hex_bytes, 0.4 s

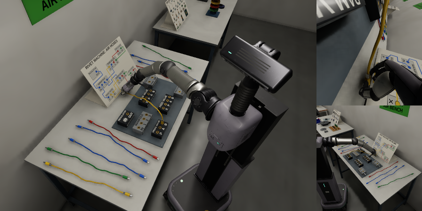R -186 1112 1071, -32 89 32, -71 0 -70, 9, tips 15 24 91, 14 55 92, 6 37 63, -9 34 55. Base. Camera 1118, 3 76 65, 100 -4 0

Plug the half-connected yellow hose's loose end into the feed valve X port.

800800800800800800F9E7FF8288018177A9802800800800800800800800800800
